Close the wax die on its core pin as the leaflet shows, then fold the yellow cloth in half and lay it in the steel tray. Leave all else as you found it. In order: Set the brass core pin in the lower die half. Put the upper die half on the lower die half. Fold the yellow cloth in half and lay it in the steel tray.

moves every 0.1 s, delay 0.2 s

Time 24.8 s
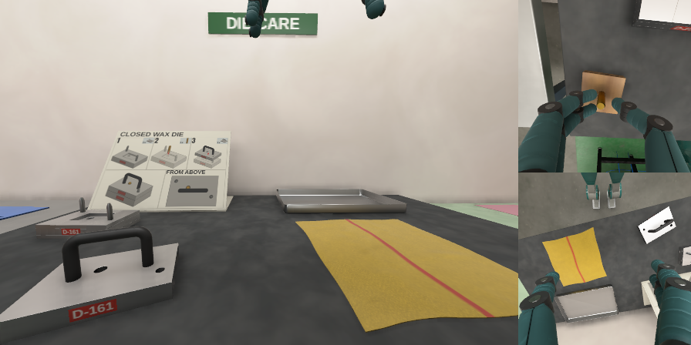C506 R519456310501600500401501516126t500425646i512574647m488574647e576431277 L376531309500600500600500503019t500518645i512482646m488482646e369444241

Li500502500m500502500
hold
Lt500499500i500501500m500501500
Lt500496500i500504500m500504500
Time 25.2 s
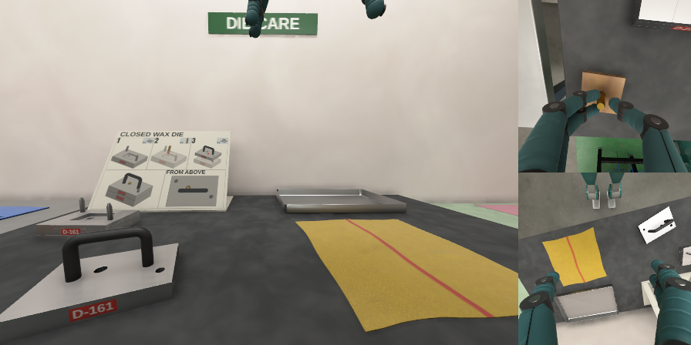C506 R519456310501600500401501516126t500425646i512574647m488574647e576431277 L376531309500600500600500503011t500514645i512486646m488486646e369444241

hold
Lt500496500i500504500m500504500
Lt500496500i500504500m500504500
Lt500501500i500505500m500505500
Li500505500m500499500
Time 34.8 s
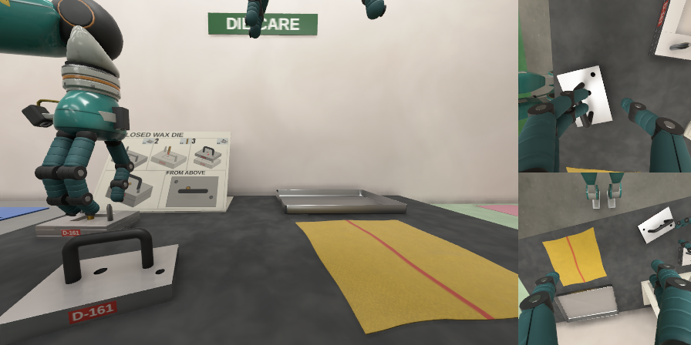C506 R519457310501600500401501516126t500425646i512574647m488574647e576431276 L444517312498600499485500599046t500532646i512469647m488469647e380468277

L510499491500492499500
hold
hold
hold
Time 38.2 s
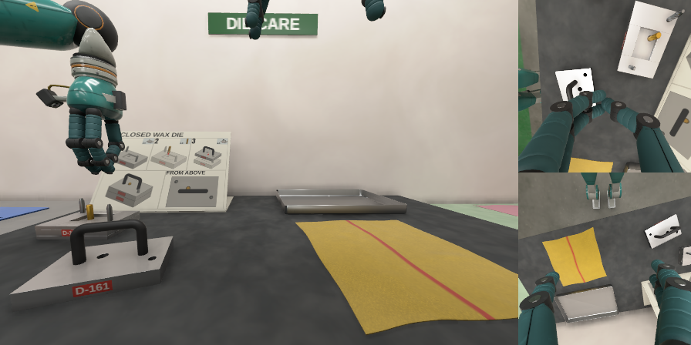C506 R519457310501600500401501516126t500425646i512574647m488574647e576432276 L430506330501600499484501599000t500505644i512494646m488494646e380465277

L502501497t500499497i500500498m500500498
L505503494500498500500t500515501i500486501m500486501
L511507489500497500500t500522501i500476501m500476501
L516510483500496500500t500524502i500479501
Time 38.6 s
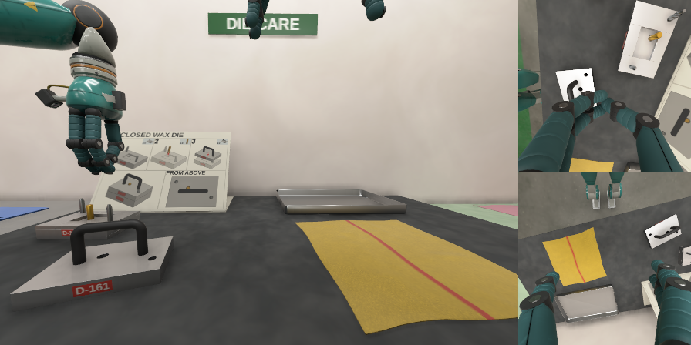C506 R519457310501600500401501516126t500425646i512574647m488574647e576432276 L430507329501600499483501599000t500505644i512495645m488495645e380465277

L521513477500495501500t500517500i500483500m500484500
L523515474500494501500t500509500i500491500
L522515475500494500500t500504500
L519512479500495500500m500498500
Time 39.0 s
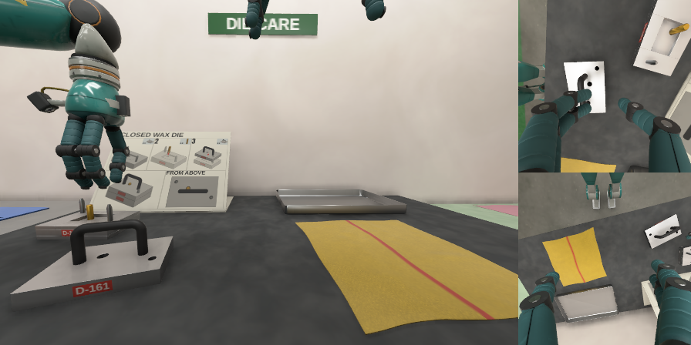C506 R519457310501600500401501516126t500425646i512574647m488574647e576432276 L438511321500600500477500597040t500530645i512472647m488472647e380466277

L514508485500496500500
L509505491
L504503495
hold
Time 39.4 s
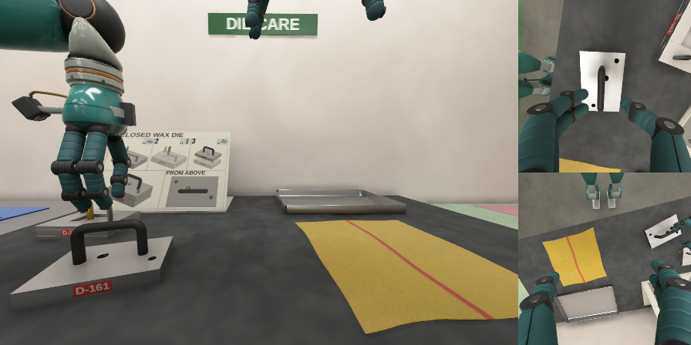C506 R519457310501600500401501516126t500425646i512574647m488574647e576432276 L445516313500600500470499595045t500532645i512469647m488470646e380468278

hold
hold
L500503500500499500500t500493500i500508500m500507500
L501507500t500498500i500502500m500502500
L501513500t500490498i500508499m500508499
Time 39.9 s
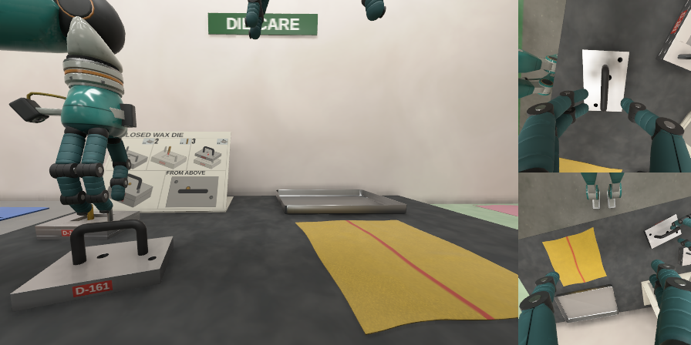C506 R519457310501600500401501516126t500425646i512574647m488574647e576432276 L446516313500600500470500595045t500532645i512469647m488469646e381469278

L500517500t500495500i500505500m500505500
L500518500
L501516500500500499500t500494501i500507500m500507500
L500512500t500489500i500512500m500511500
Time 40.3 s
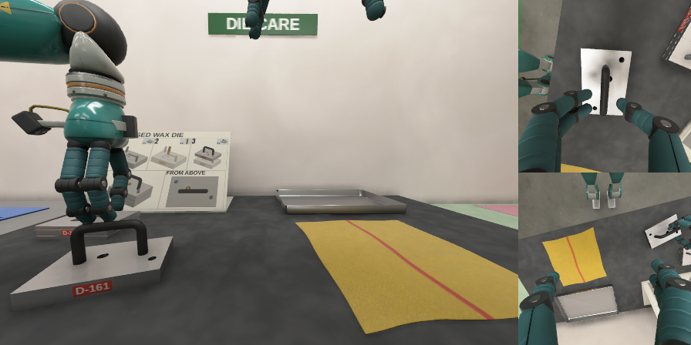C506 R519457310501600500401501516126t500425646i512574647m488574647e576432276 L446522313500600500469500595030t500523645i512477646m488477646e380471278

L500507500t500495500i500503500m500503500
Lt500491497i500507498m500507498
Lt500498500i500503500m500503500
Lt500497500i500504500
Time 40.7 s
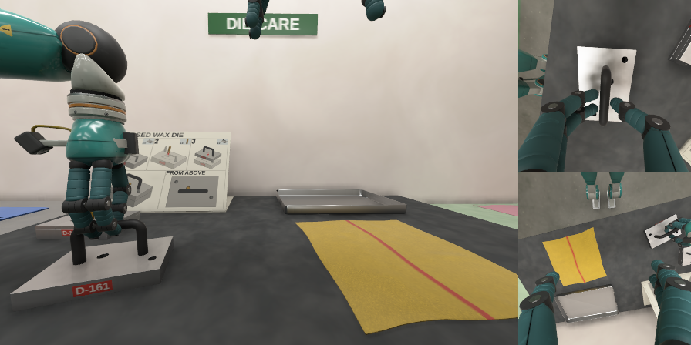C506 R519457310501600500401501516126t500425646i512574647m488574647e576432276 L446527313500600500469500595014t500516645i512485647m488484646e380473278

Lt500499500i500500501m500499500
Lt500490496i500507497m500506497
Lt500482491i500513494m500513494
Lt500478488i500517492m500516493
L500497500t500480489
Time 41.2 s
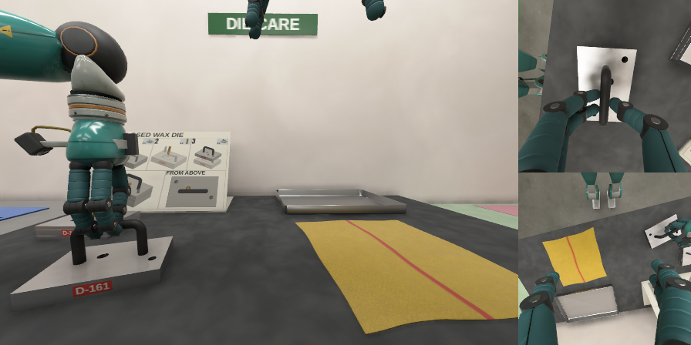C506 R519457310501600500401501516126t500425646i512574647m488574647e576432276 L446527313500600500469500595011t500514645i512486647m488486646e380473278

L499493500t500479489i500517492m500516493
L497486503500501500500
L494477508500502500500
L488467514500503500500
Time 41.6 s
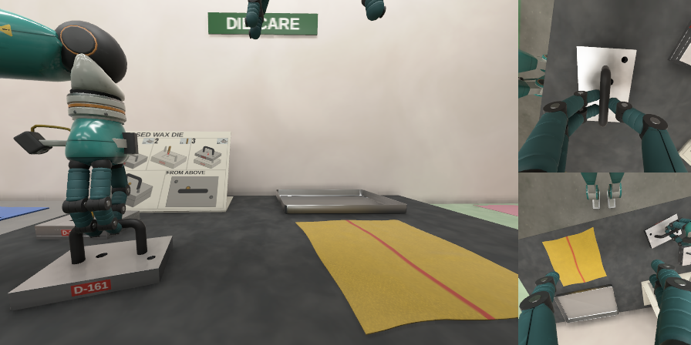C506 R519457310501600500401501516126t500425646i512574647m488574647e576432276 L446526313500600500469500595008t500512644i512487646m488487645e380472278

L483462519500504500500
L479464524500506500500
L475471528500507501500
L471478533501508501500
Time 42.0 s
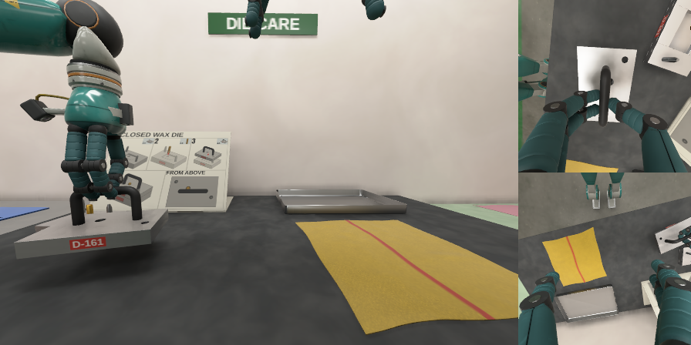C506 R519457310501600500401501516126t500425646i512574647m488574647e576432276 L440513319501600500474501597008t500512644i512487646m488487645e380468277

L469486535501508500500
L467492537500509500500
L467496537500509501500
L471498534501508501500
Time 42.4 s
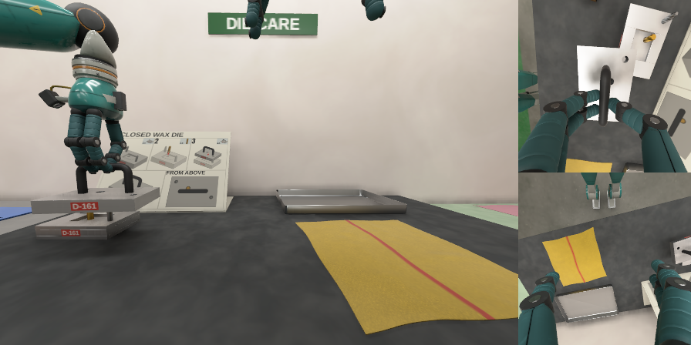C506 R519457310501600500401501516126t500425646i512574647m488574647e576432276 L427506333501600499486501599008t500512644i512487646m488487645e381466278

L476499528501507501500
L483499519501505501500
L490499511
L496498505501501500500
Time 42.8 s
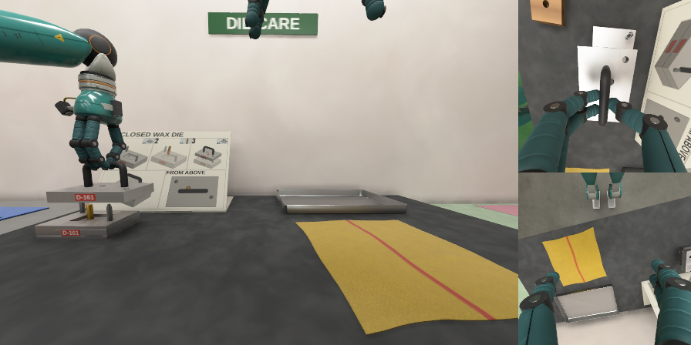C506 R519457310501600500401501516126t500425646i512574647m488574647e576432276 L415506347500600499497501600008t500512644i512487646m488487645e384468282

hold
hold
hold
L497497499
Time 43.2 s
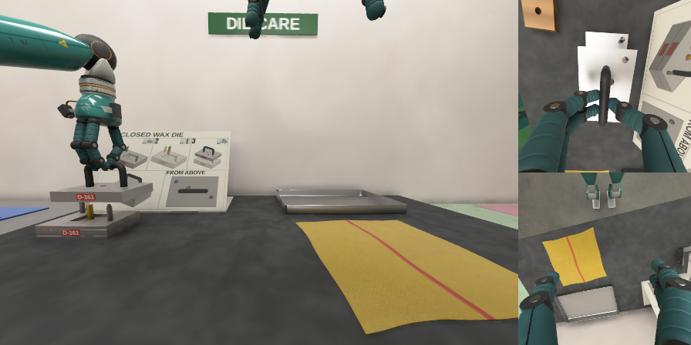C506 R519457310501600500401501516126t500425646i512574647m488574647e576432276 L413506349500600500499500600008t500512644i512487646m488487645e385468283

L492497500
L485498500499500500500
L481499500
L482500499499499500500
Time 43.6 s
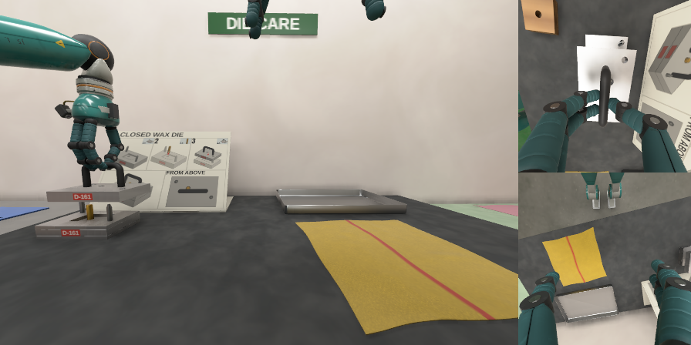C506 R519457310501600500401501516126t500425646i512574647m488574647e576432276 L409507349500600499499501600008t500512644i512487646m488487645e384468282

L486501499
L493503499
L498504500
L500505500
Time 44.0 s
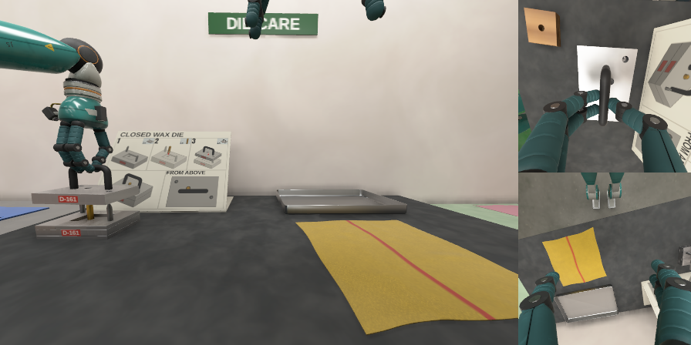C506 R519457310501600500401501516126t500425646i512574647m488574647e576432276 L403508349500600498498502600008t500512644i512487646m488487645e383468281

L500505499
L500506499
L501507500
L501509500
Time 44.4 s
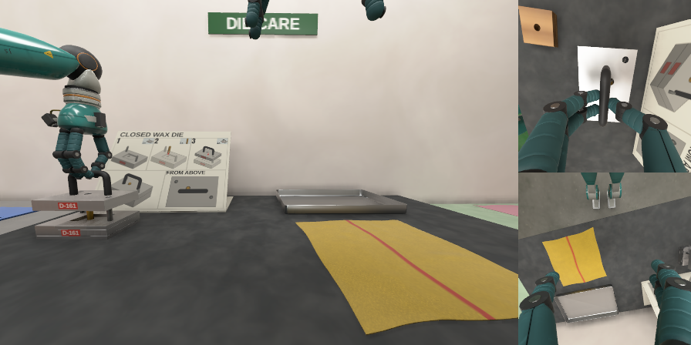C506 R519457310501600499401501516126t500425646i512574647m488574647e576432276 L403512349500600498498502600008t500512644i512487646m488487645e382469280

L501510499
L500509499
L500510499t500484492i500514494m500513495
L500507500t500495498i500505499m500504499
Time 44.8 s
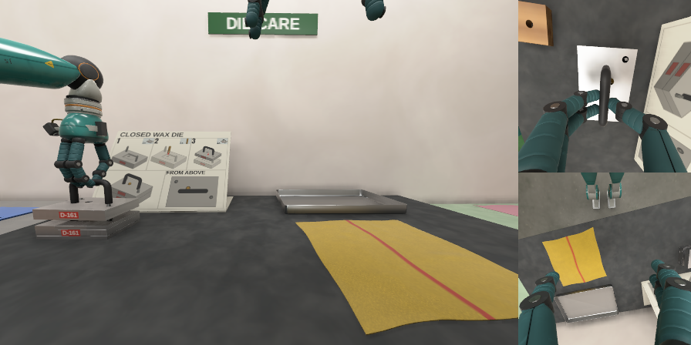C506 R519457310501600499401501516126t500425646i512574647m488574647e576432276 L403517349500600498498502600008t500512644i512487646m488487645e382471279

L501503500t500501500i500499500m500499500
Lt500502500i500498500m500498500
Lt500503500i500497500m500497500
Lt500504500i500496500m500496500
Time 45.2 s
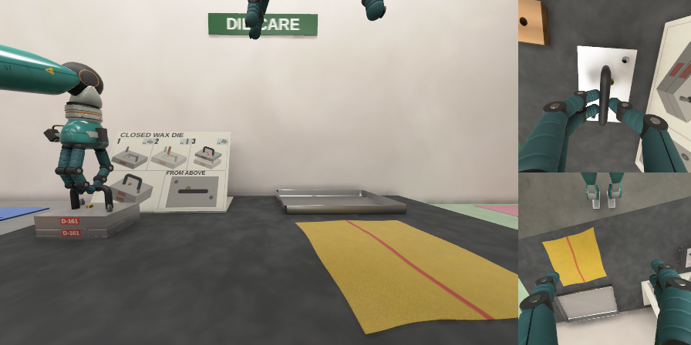C506 R519457310501600500401501516126t500425646i512574647m488574647e576432276 L403519349500600499498501600011t500514645i512486646m488485646e381472280

Lt500506500i500495500m500495500
Lt500505501
Lt500504501i500497500m500498501
R501502499500499500500t500507500i500494500m500494500 L499499500m500499501
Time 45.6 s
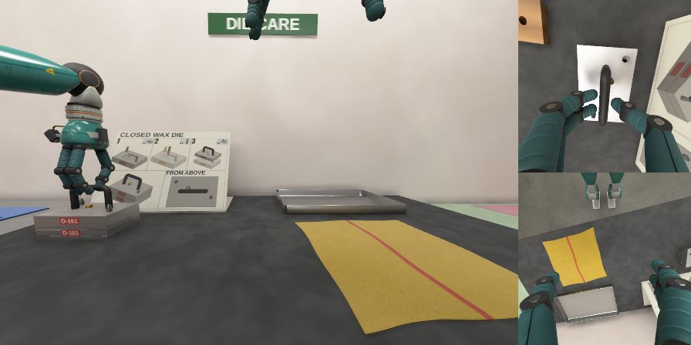C506 R519457310501600499401501516126t500425646i512574647m488574647e576432276 L403520349500600498498502600020t500519645i512482646m488481646e381472280

R503506498500496500500t500512500i500488500m500488500 L499496500
R506513496500492500500t500511500i500489500m500489500e513500496 L501491499t500501500
R510523493500486500500t500509499i500490499m500490499e521499493 L504486498e501491501
R514532490500480500500t500507500i500489500m500489500e527501491 L510483494500501500500t500507500i500493500m500493500
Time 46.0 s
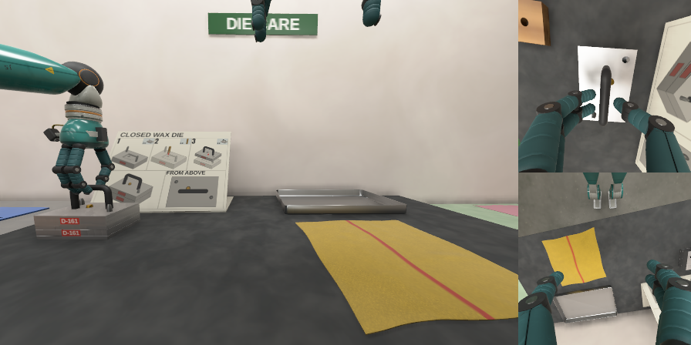C506 R520459309501600499401501512114t500434646i512565647m488565647e577433277 L403519349500600498498502600025t500521645i512480646m488479647e381472280

R517540488500475501500t500506500i500489500m500489500e533507490 L518484489t500515500i500485500m500485500
R519546487499473501500t500506500i500488500m500488500e533515493 L528489483499502500500t500516500i500483500m500483500
R520548486499472500500t500506500i500489500m500489500 L537495478i500488500m500488500
R520546486500471500500t500507500i500489500m500489500 L543498475500502500500
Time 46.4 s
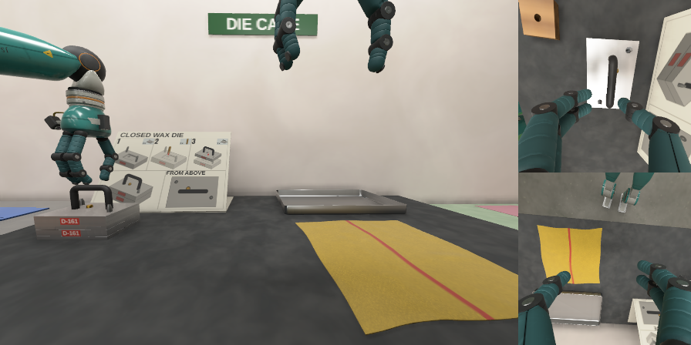C506 R527477304500600499403500475091t500443646i512551647m488551647e592436273 L411512344500600498500502600048t500533646i512468647m488468647e381468279

R520548486500471500500t500508500i500495500m500495500 L545505473500502500500
R520547486500472501500t500509500i500495500m500495500 L545507473500502500500
R520547486500472501500t500509500i500496500m500496500e526527491 L545510474499502500500
R520547487500471500500t500509500e523524490 L545512474499503499500
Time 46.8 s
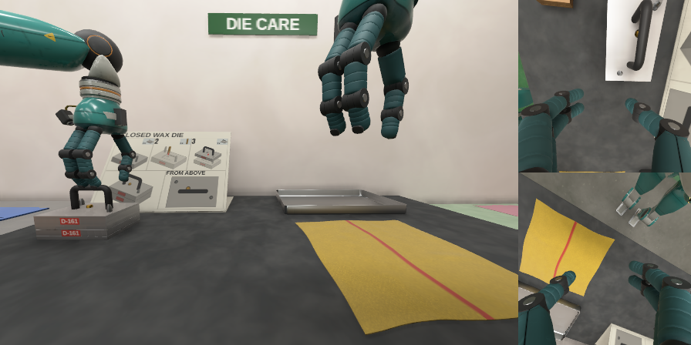C506 R534495298500600499419500441075t500451646i512542647m488542647e601445272 L427513335499600499502501600059t500538645i512463647m488463647e381468279

R520547487500471500500t500502500i500495500m500495500 L545513474
R520546486499472500500t500501500i500499500m500499500e521531489 L544513474500502500500
R519545486500473500500t500504499i500496499m500496499 L544513474500502500500
R517540488500476500500t500514498i500491499m500491499 L544513474499503500500
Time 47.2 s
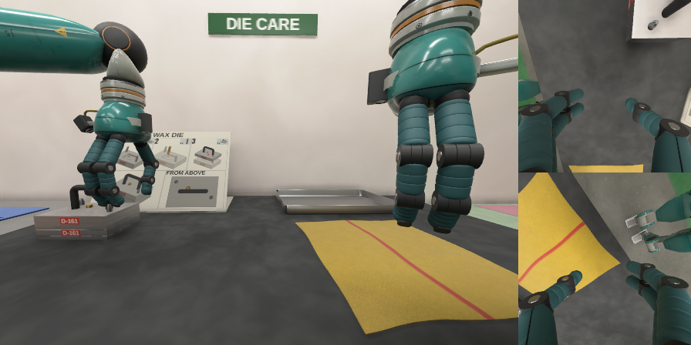C506 R544518292500600498456499410062t500458646i512537647m488537647e614460266 L450519322499600499506502600059t500539645i512462647m488462647e387473286

R513531491500481500500t500502500i500501500m500501500 L544513474
R509521494500487500500 L545513474500502499500
R505511497500493500500 L545513474500502499500
R502505499 L544513474500502500500
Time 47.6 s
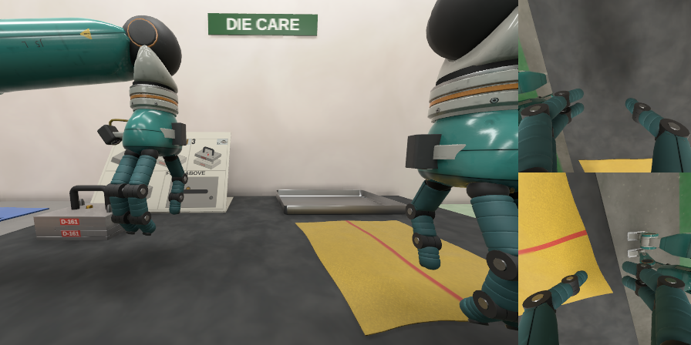C506 R549531288500600498482498402052t500465645i512534646m488534646e619467263 L466524313499600498509502600059t500539645i512462647m488462647e395477292

L544513474500503500500
R500500500 L543512475e539507516
L537511478499502499500e535497513
L529509483e528495509
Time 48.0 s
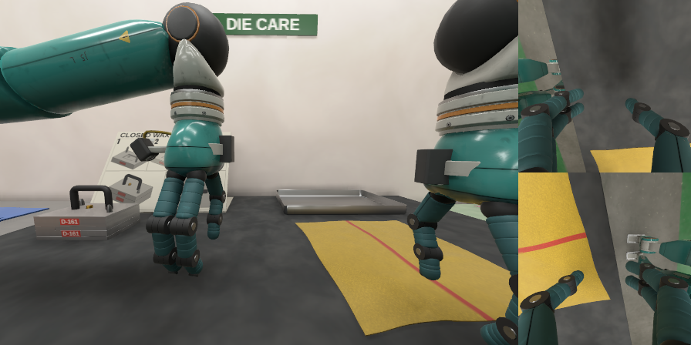C506 R550533287500600498485498401060t500461646i512538647m488538647e620469261 L488530300499600498513502599059t500539645i512462647m488462647e415484302

L520506488500501500500
L512503493
L505502497
hold
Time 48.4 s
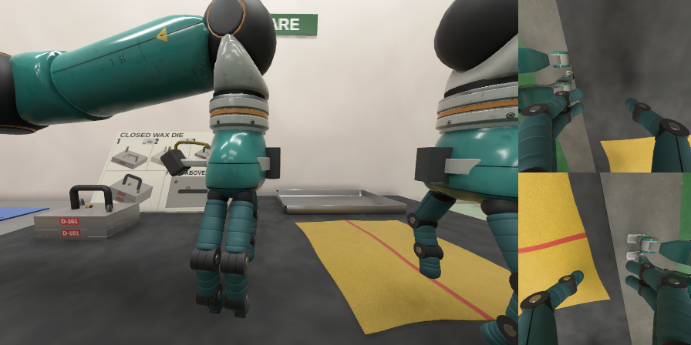C506 R550533287500600498485498401060t500461646i512538647m488538647e620469262 L498533295499600498514502599059t500539645i512462647m488462647e425483305

R500500500
hold
B501499500
B503496502
B505491504
B509486507
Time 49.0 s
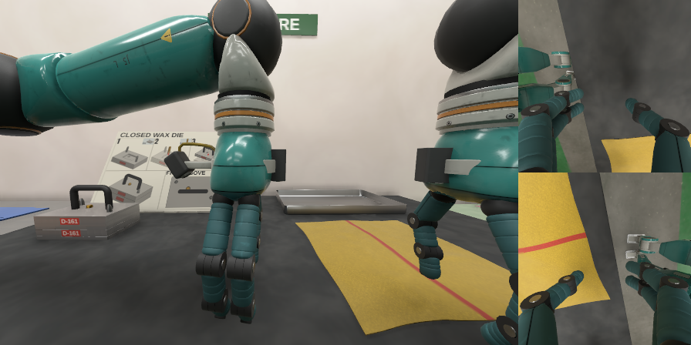C506 R550533287500600498485498401060t500461646i512538647m488538647e620469262 L498533294499600498514502599059t500539645i512462647m488462647e425483305

B513481509
B516476511
B518472513
B520469514
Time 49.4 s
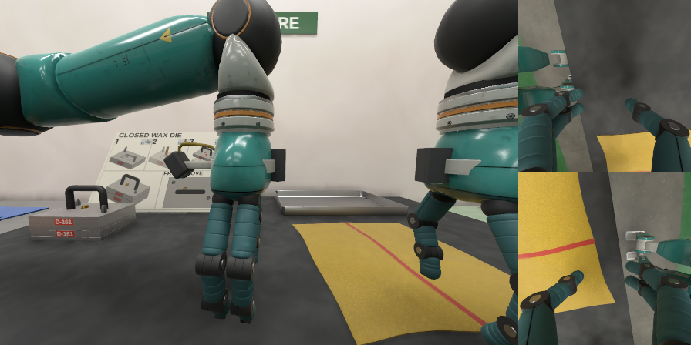C506 R550533287500600498485498401060t500461646i512538647m488538647e620469262 L498533294499600498514502599059t500539645i512462647m488462647e425483305

B522467515
B524465517
B525464517
B525463517
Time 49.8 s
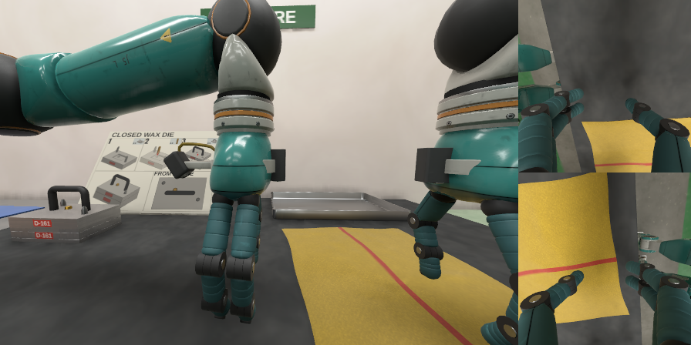C506 R550533287500600498485498401060t500461646i512538647m488538647e620469262 L498533294499600498514502599059t500539645i512462647m488462647e425483305

B524464517
B523465517
B522467516
B520470514
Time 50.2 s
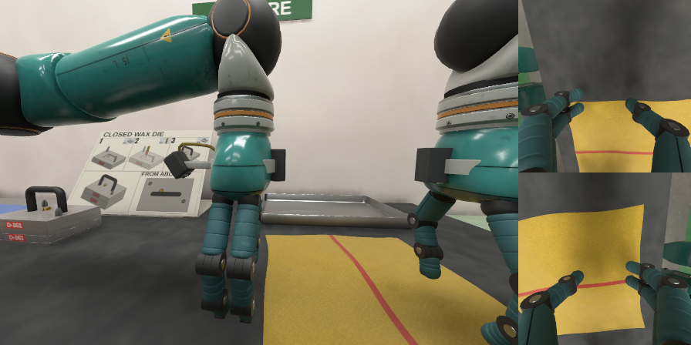C506 R550533287500600498485498401060t500461646i512538647m488538647e620469261 L498533294499600498514502599059t500539645i512462647m488462647e425483305

B518473512
B515477511
B512481509
B509486507
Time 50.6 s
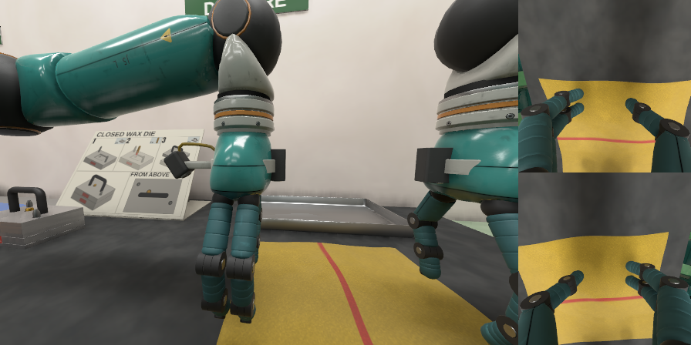C506 R550533287500600498485498401060t500461646i512538647m488538647e620469261 L498533294499600498514502599059t500539645i512462647m488462647e425483305

B506492504
hold
hold
hold
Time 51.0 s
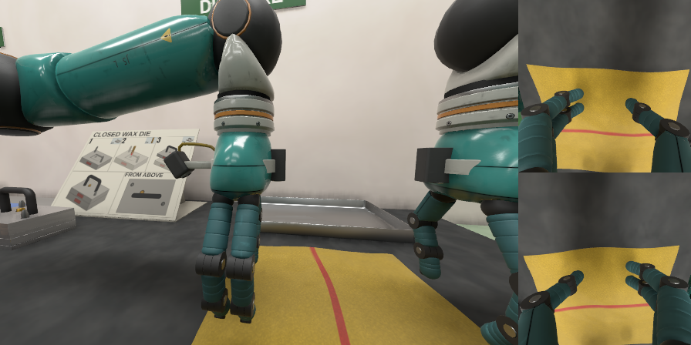C506 R550533287500600498485498401060t500461646i512538647m488538647e620469261 L498533294499600498514502599059t500539645i512462647m488462647e425483305

hold
hold
hold
hold
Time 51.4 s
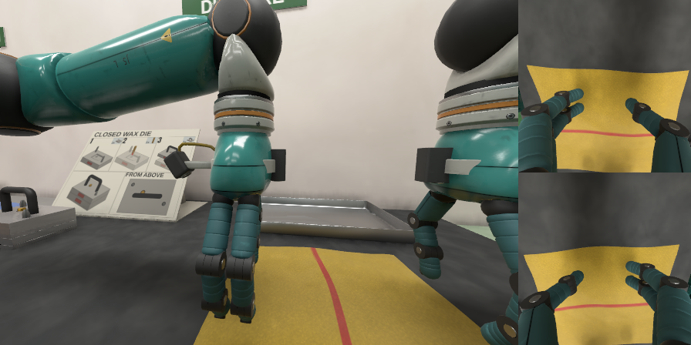C506 R550533287500600498485498401060t500461646i512538647m488538647e620469262 L498533294499600498514502599059t500539645i512462647m488462647e425483305

hold
R500504500 L499504500
R500509500 L497509501
R500514500 L496514501
R499516500 L495517501500500499500
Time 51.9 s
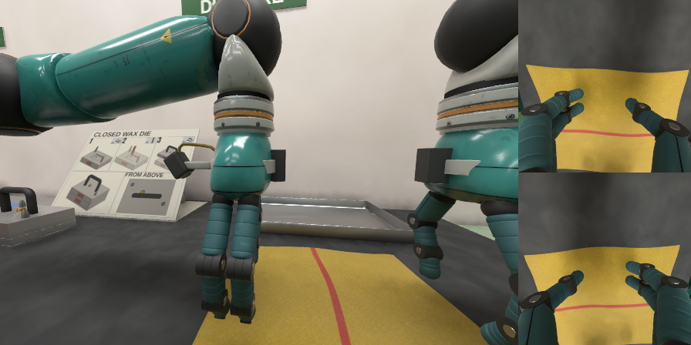C506 R550534287500600498485498401060t500461646i512538647m488538647e620470262 L498534294499600498514502599059t500539645i512462647m488462647e424484305

R499515500 L497515501
R500512500 L498512501
R501508500 L500508500
R500505500 L500505500
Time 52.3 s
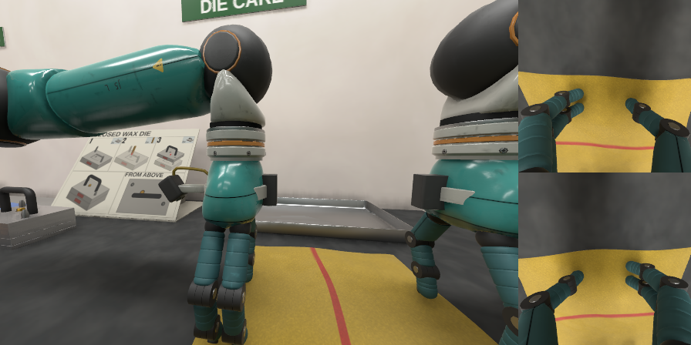C506 R550540287500600498485498401060t500461646i512538647m488538647e620473262 L496540295500600498514502599059t500539645i512462647m488462647e422487304

R500503500
L501503500500499500500
Lt500501500
hold
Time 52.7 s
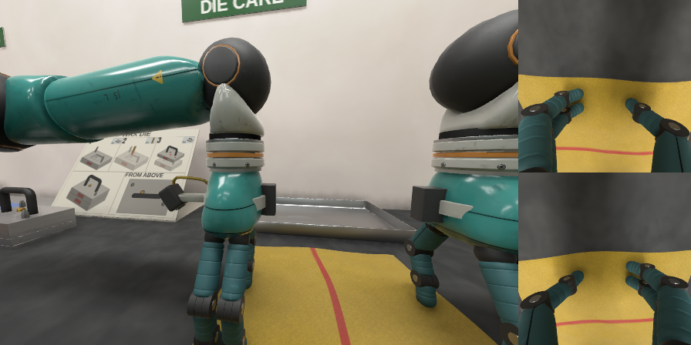C506 R550542287500600499485499401060t500461646i512538647m488538647e620474262 L496542295500600498514502599059t500539645i512462646m488462647e422488304

Li500499500
R500501500 L500502500
Rt500504500i500496500m500496500 L500501500t500496500i500504500m500504500
Rt500505500i500495500m500495500 Lt500495500i500505500m500505500
hold
R500501500t500505500i500495500m500495500 Lt500495500i500505500m500505500
Rt500505500i500495500m500495500 Lt500495500i500505500m500505500
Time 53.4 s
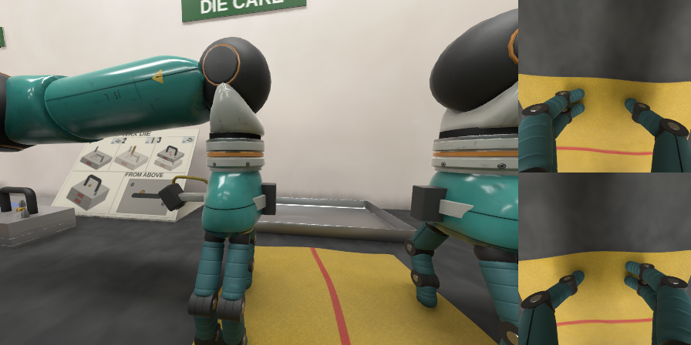C506 R550542287500600499485499401056t500463646i512537647m488535647e620474262 L496542295500600498514502599056t500537645i512464646m488464647e422488304

Rt500505500i500495500m500495500 Lt500495500i500505500m500505500
Rt500506500i500495500m500495500 L500501500t500495500i500505500m500505500
Ri500495500m500495500 Lt500495500i500505500m500505500
Rt500506500i500495500m500495500 Lt500495500i500505500m500505500
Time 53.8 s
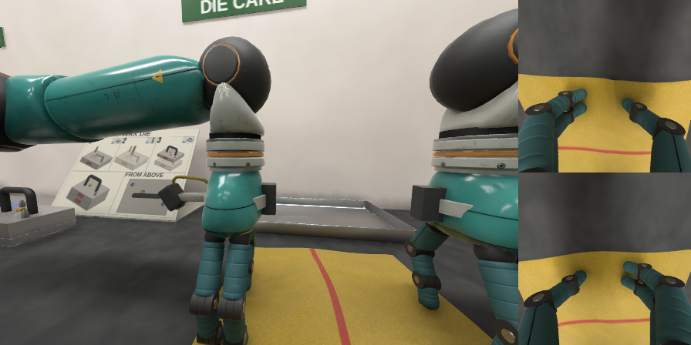C506 R550542287500600499485499401049t500466646i512533647m488530647e620474262 L496542295500600498514502599048t500533646i512468647m488468647e422488304

Rt500506500i500495500m500495500 Lt500495500i500505500m500506500
Rt500506500i500494500m500495500 Lt500495500i500505500m500506500
Rt500507499i500494500m500495500 Lt500495500i500505500m500506500
Rt500502499i500494500m500495500 Lt500494500i500505500m500506500
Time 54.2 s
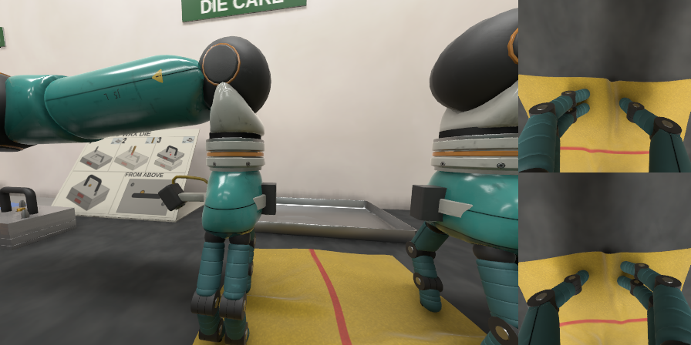C506 R550542287500600499485499401041t500469646i512530647m488525647e620474262 L496542295500600498514502599041t500529646i512472647m488471647e422488304

Ri500494500m500495500 Lt500494500i500505500m500506500
Ri500494500m500494500 Lt500494500i500506500m500506500
Ri500494500m500494500 Lt500494499m500507499
Ri500494500m500494500 Lt500494499i500506499m500507499
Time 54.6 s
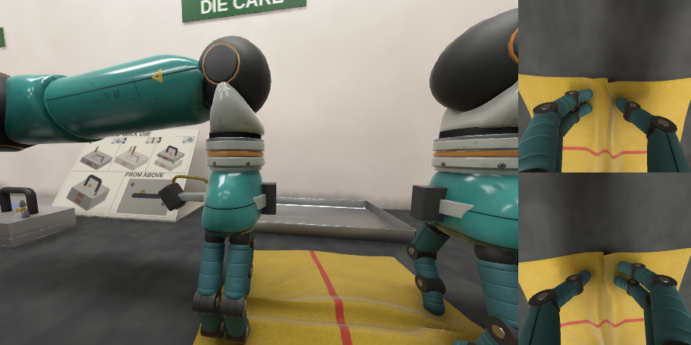C506 R550542287500600498485498401034t500471646i512526647m488520647e620474262 L496542295500600498514502599031t500524646i512476647m488475647e422488304

Ri500498499m500494500 Lt500494499i500506499m500507499
Rm500494500 Lt500495500i500502499m500506499
Rm500494500 Lt500496501m500505500
Rm500494499 Lt500496500m500505500
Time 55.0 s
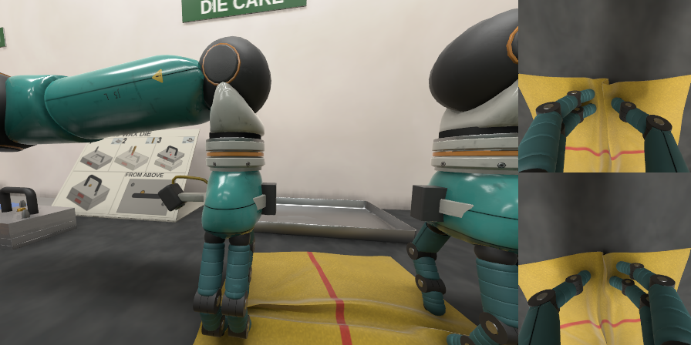C506 R550542287500600498485498401030t500471645i512525647m488513647e620474262 L496542295500600498514502599020t500517645i512478647m488482647e422488304

Rt500501500m500498499 Lt500495500m500505500
Rt500505499i500497499m500495498 Lt500494500i500499500m500505500
Rt500508498i500494499m500493497 Lm500505500
Rt500509498i500494499m500492497 Lt500494499m500505500
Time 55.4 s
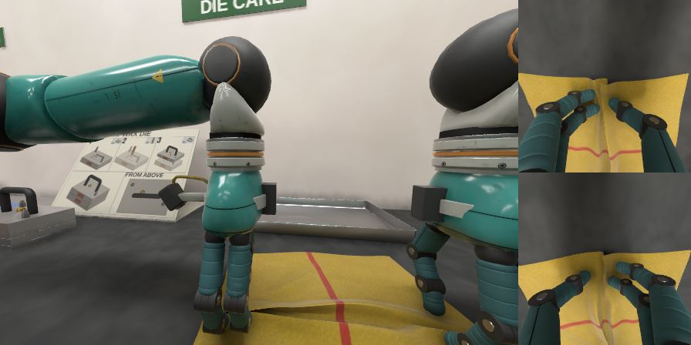C506 R550542287500600498485498401029t500472645i512523646m488511647e620474262 L496542295500600498514502599014t500513646i512479646m488486647e422488304

Ri500494499 Lt500496499m500505500
Rt500505499i500495499m500495499 L500502498t500499499m500506500
Rt500504499m500496499 Lm500506499
Ri500496500m500496500 Lm500506499
